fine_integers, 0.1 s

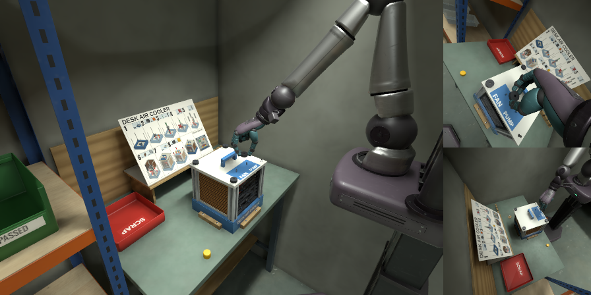R 459 110 328, 0 0 -100, 87 49 0, 20, tips 15 29 124, 24 64 125, 6 63 125, -10 42 56, -22 42 51. Base. Camera 47 757 735, 56 -70 -46, -78 -63 1
45860,10979,32792,15930,27052,-47,2000,1541,2859,12445,2370,6388,12512,621,6330,12538,-1038,4233,5588,-2201,4209,5119,0,0,0

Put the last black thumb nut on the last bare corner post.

45357,3537,32360,13687,28253,-63,471,1549,4090,12134,2278,5881,12336,609,5619,12239,-1044,4286,5524,-2140,4123,5170,-1,1,-1
